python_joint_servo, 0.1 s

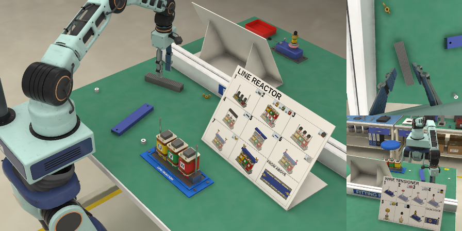R joints -25 65 -8 56 9 59 88, 641 237 74, -1 0 -100, -94 -33 1, 54. Torso joints 410. Base. Camera -452 -1120 1165, 51 61 -61, 77 -64 0
arm.servo_j([-0.438, 1.136, -0.146, 0.986, 0.156, 1.034, 1.529])
arm.gripper.move(0.054)
torso.move(0.410)
base.move(0.000, 0.000, 0.000)

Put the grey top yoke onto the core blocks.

arm.servo_j([-0.443, 1.171, -0.148, 1.003, 0.157, 0.978, 1.531])
